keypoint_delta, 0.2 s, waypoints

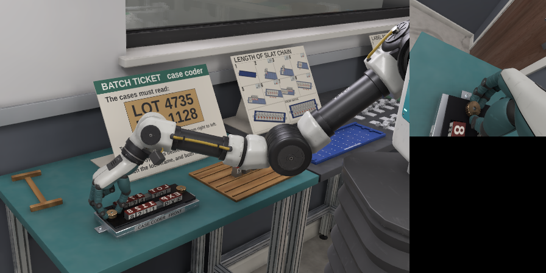R -194 596 948, 0 100 0, -93 0 -38, 16, tips 10 31 123, 23 63 125, 6 61 124, -10 43 56, -22 42 51. Base. Camera 637, 2 38 92, 100 -5 0

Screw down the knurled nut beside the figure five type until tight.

R499499497488500493514501509t511531486i498484494m499489495r500500500l501499501 B500500500
